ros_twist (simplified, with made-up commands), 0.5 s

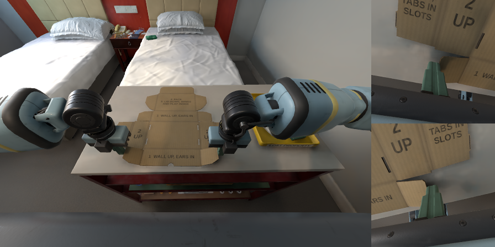R 402 -125 857, 0 -1 -100, -3 -100 1, 0. L 405 232 857, 0 1 -100, 0 -100 -1, 0. Base. Head 0 52. Camera 200 0 1272, 62 0 -78, 0 -100 0

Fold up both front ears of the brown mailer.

right_twist: {linear: {x: 0.001, y: -0.016, z: -0.029}, angular: {x: 0.00, y: 0.00, z: 0.00}}
right_gripper: {position: 0.000}
left_twist: {linear: {x: 0.000, y: 0.016, z: -0.029}, angular: {x: 0.00, y: 0.00, z: 0.00}}
left_gripper: {position: 0.000}
cmd_vel: {linear: {x: 0.000, y: 0.000}, angular: {z: 0.000}}
head: {pan: 0.00, tilt: 0.00}
